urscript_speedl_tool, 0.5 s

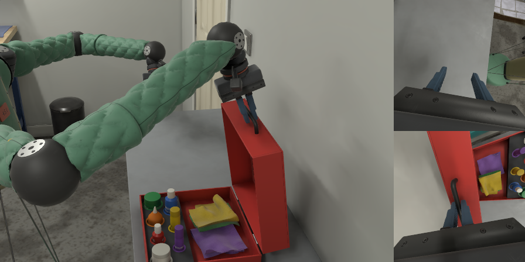R 139 467 1024, 34 94 6, -93 34 -16, 10. L -146 686 1622, 9 85 -52, -99 0 -17, 59. Base. Camera 831, 0 45 90, 100 -1 0

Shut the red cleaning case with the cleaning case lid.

speedl(in_tool([0.001, 0.014, -0.004, 0.00, 0.00, 0.00]), a=5) # right
rq_move(239) # right
speedl(in_tool([0.000, 0.000, 0.000, 0.00, 0.00, 0.00]), a=5) # left
rq_move(119) # left
set_base([0.000, 0.000, 0.000])
